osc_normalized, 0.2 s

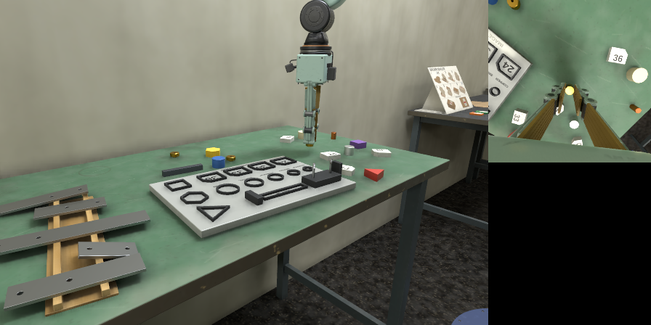R 390 -619 908, 0 0 -100, -87 -50 0, 23. Base. Camera 1178 78 1153, -58 -76 -31, -80 61 0

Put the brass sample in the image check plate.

[0.193, 0.129, 0.093, 0.000, 0.000, 0.000, 0.87, 0.000, 0.000, 0.000]
